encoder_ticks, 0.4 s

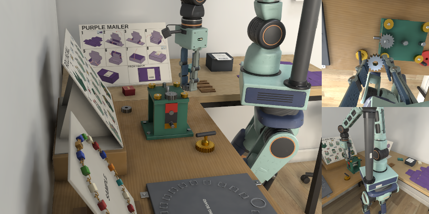R joints -19 4 25 127 -2 49 4, 280 236 214, -1 0 -100, 65 -76 -1, 38. Torso joints 388. Base. Camera 193 1386 633, 14 -90 -41, -99 -16 3
1830,2099,2330,3497,2026,2603,2099,38,388,0,0,2048

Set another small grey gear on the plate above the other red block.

1917,2102,2247,3470,2024,2624,2074,0,388,0,0,2048
